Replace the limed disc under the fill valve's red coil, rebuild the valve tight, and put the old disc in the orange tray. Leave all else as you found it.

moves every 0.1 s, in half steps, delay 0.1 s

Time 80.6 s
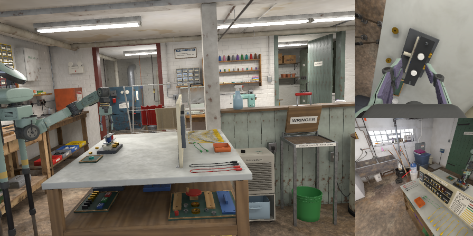C507 R374569724499600500597501523055e303536772

R504526497500522498500
R500518500
hold
hold
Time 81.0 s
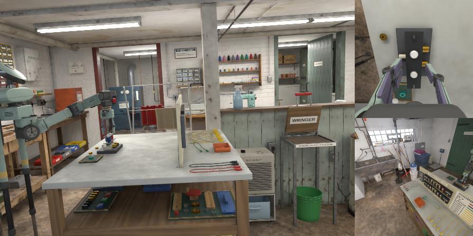C507 R376575722500600500600500497055e304537772

hold
hold
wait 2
R500512500
R500526500
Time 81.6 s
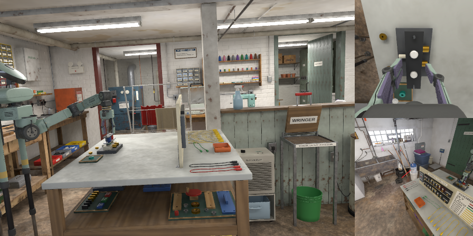C507 R376575722500600500600500497055e304537772

R500544502
R500554502
R500548500
R500532500
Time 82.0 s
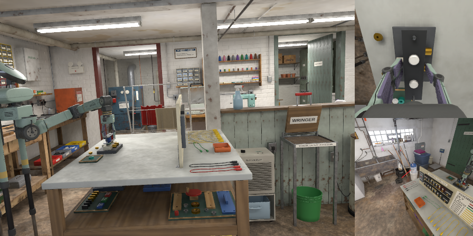C507 R376585723500600500600500497055e304541774

R500516500
hold
hold
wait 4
R500500500502500500478
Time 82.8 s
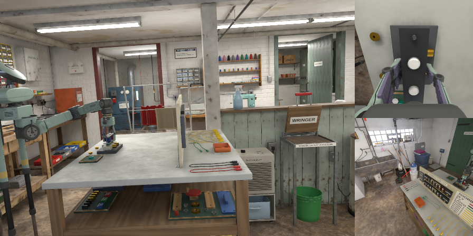C507 R376588722500600500600500497055e304543774

hold
hold
hold
hold
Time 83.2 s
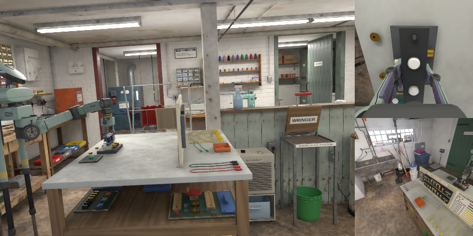C507 R376588722500600500600500497042e304543774

hold
hold
hold
hold
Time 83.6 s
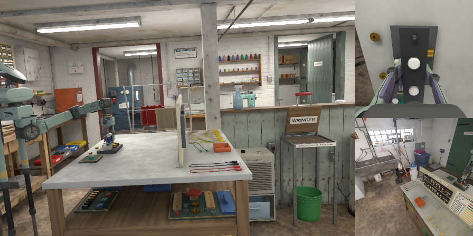C507 R376588722500600500600500497041e304543774

hold
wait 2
R500492500
R500482500
R500470500
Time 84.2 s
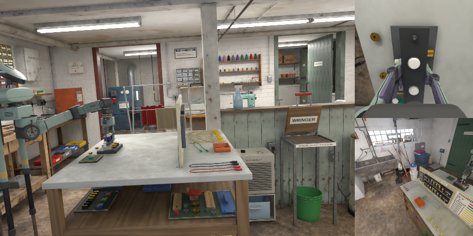C507 R376587722500600500600500497041e304543774

R500464500
R500466500
R500474500
R500486500
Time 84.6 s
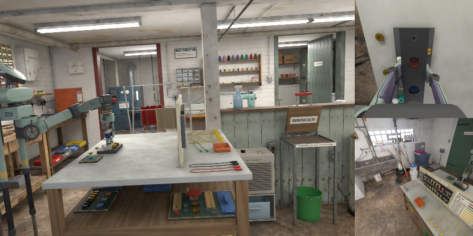C507 R376580722500600500600500497041e304540773

hold
R500498500
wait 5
R500484500
R500468500
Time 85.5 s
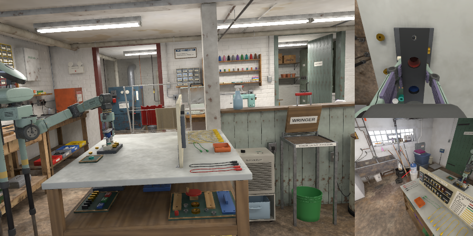C507 R376580722500600500600500497041e304539773

R500452500
R502446500
R516454498
R534472497
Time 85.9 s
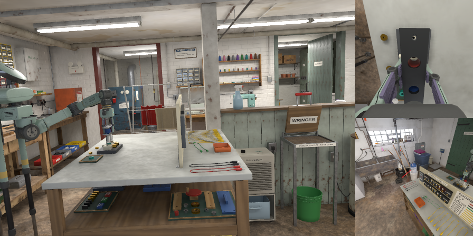C507 R376571722500600500600500497041e304535771

R558500498
R578526497
R594542495
R596546495
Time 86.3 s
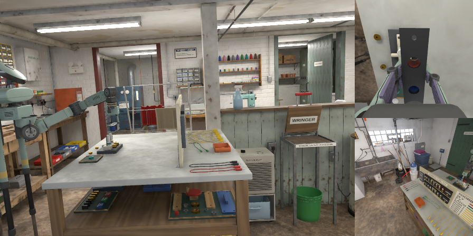C507 R388570722499600500600501497041e311535762

R580554497
R558566498
R530586500
R510598501
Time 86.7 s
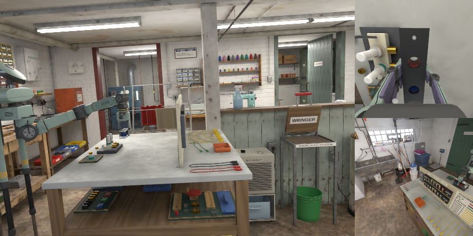C507 R404582721499600500600501497041e322541750

R502590502
R500570500
R498544498
R498520500
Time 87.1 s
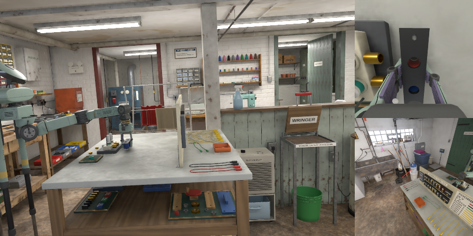C507 R406602722500600501600500497041e322551753

R500506500
R500500500
hold
hold
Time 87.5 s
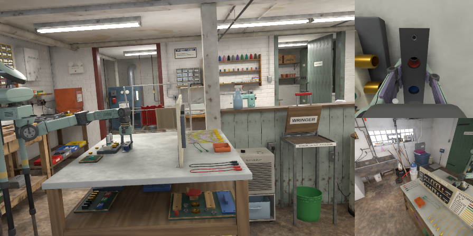C507 R406605721500600500600500497041e322552754

R498500500498502500513
hold
R500500500500500500500
hold
